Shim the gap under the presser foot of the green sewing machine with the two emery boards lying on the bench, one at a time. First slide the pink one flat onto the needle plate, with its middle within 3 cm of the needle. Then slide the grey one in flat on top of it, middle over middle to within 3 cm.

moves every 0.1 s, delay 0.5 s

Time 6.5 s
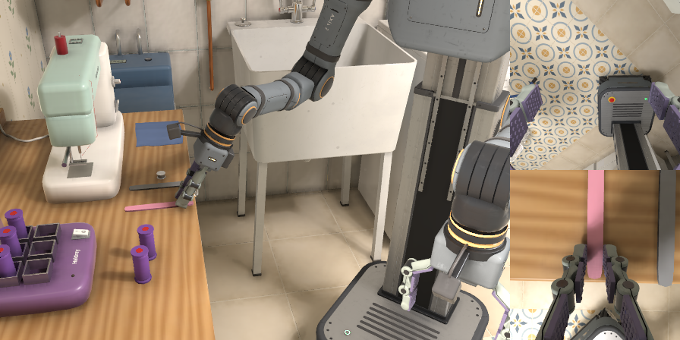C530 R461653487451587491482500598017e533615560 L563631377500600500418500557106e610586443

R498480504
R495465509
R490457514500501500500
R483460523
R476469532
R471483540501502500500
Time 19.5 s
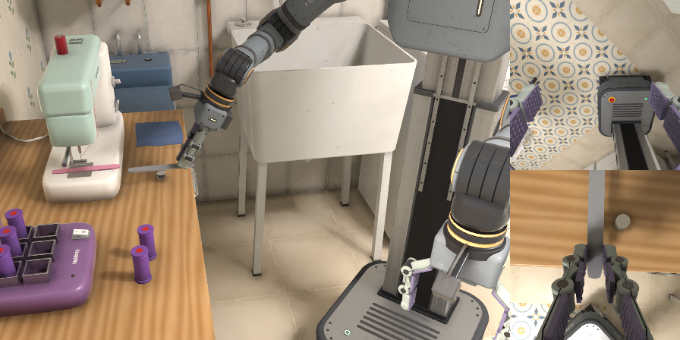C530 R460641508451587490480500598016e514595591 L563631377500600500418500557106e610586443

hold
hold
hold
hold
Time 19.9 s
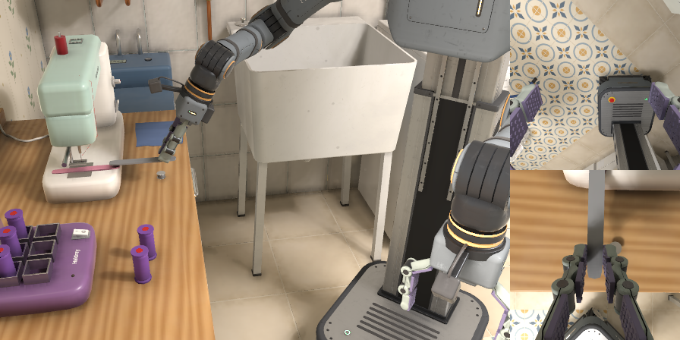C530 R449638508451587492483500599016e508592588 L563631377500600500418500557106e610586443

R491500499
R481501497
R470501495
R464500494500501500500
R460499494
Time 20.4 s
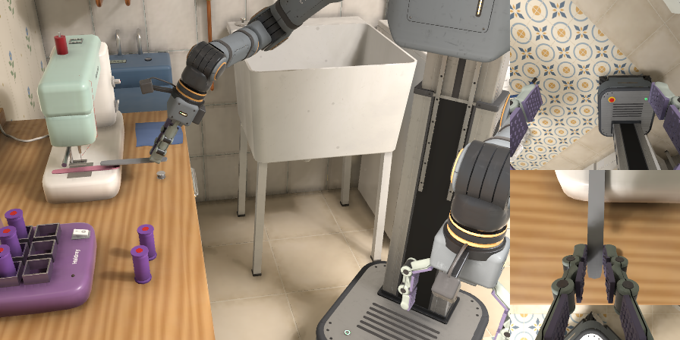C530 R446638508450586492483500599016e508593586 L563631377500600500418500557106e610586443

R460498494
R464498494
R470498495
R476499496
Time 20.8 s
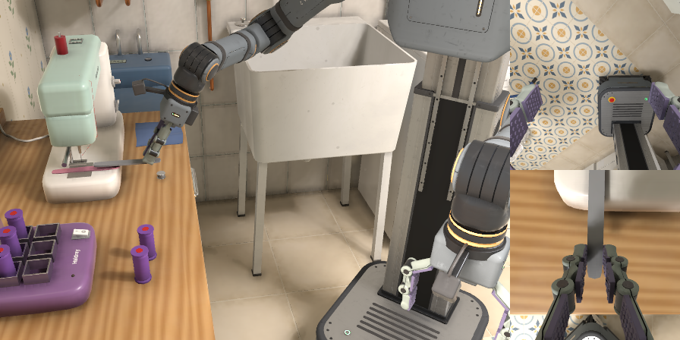C530 R441639507451587492483500599016e507594583 L563631377500600500418500557106e610586443

R482500498
R488500499
R494500500
hold
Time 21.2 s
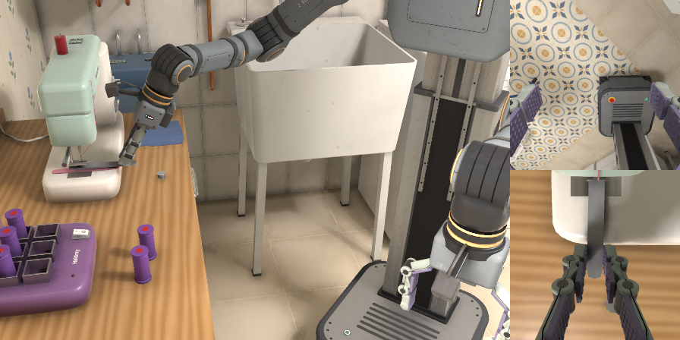C530 R429639505451587492484500599016e505596574 L563631377500600500418500557106e610586443

hold
hold
R501498500500500500512
hold
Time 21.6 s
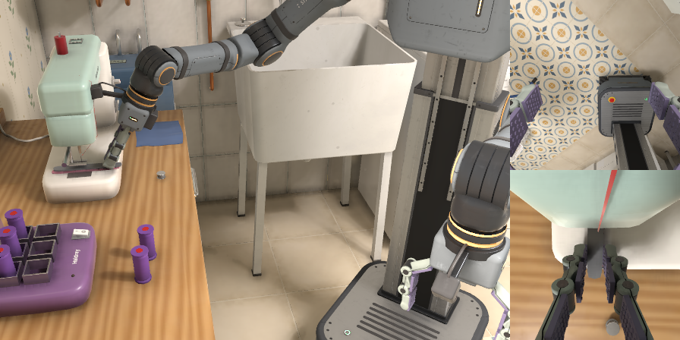C530 R421640503451587492484500599016e504596568 L563631377500600500418500557106e610586443

hold
hold
hold
hold
R503498501500500500516
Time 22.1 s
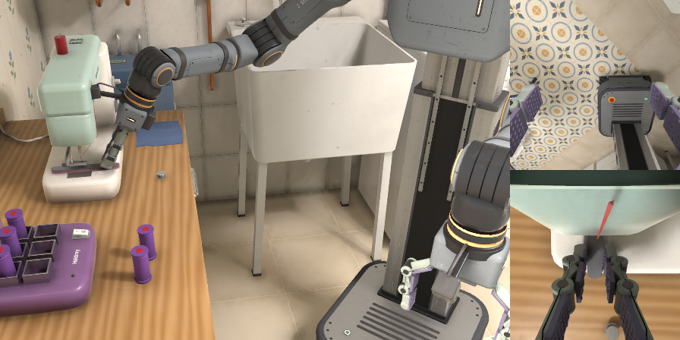C530 R420640503451587492484500599016e504596568 L563631377500600500418500557106e610586443

R512494502
R524488504500500500540
R540482507500500500536
R552479509
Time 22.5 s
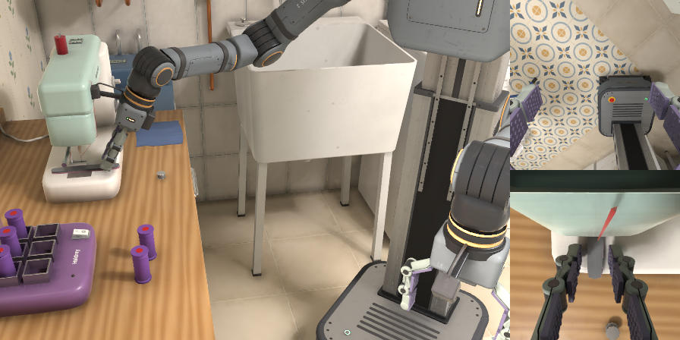C530 R420640503451587492484500599029e504596567 L563631377500600500418500557106e610586443

R552481509500499500500
R545485508
R529491505
R516495503
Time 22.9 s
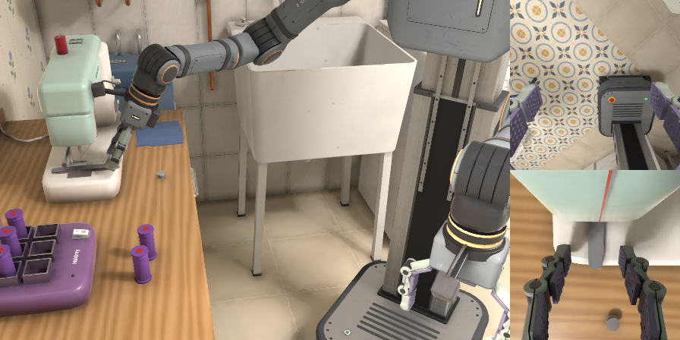C530 R422639504451587492484500599052e504596570 L563631377500600500418500557106e610586443

hold
hold
hold
hold
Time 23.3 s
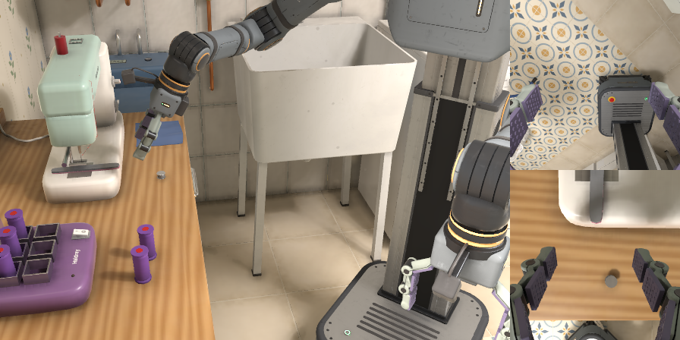C530 R439632506450586491484500599080e504591582 L564631377500600500418500557106e610586443

hold
hold
hold
hold
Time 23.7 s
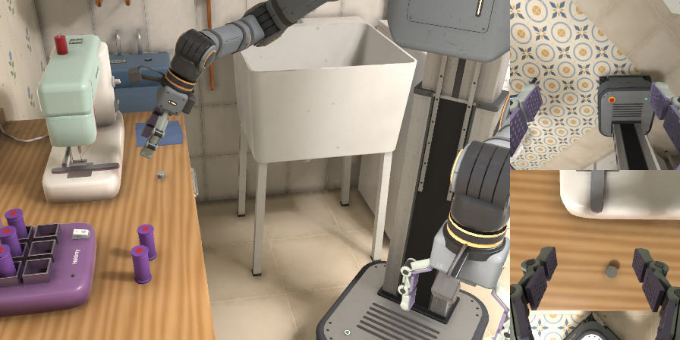C530 R441632507451587491483500599080e504589585 L563631377500600500418500557106e610586443

hold
hold
hold
hold
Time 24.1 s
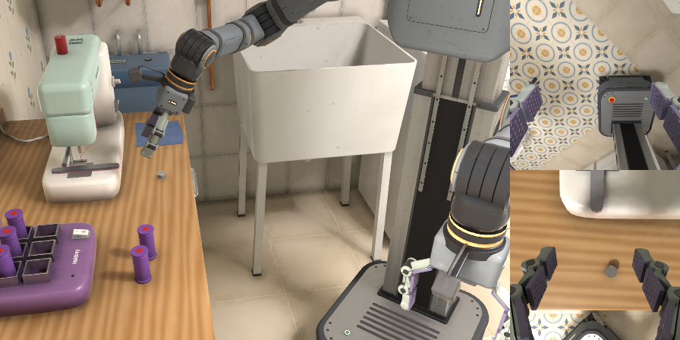C530 R441632507451587492483500599080e504589585 L563631377500600500418500557106e610586443

hold
hold
hold
hold
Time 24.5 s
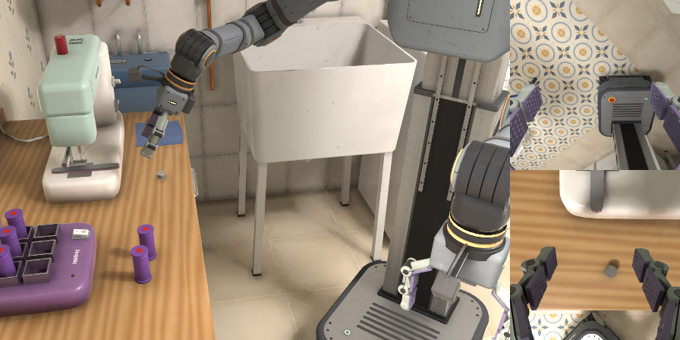C530 R441632507451587492483500599080e504589585 L563631377500600500418500557106e610586443

done
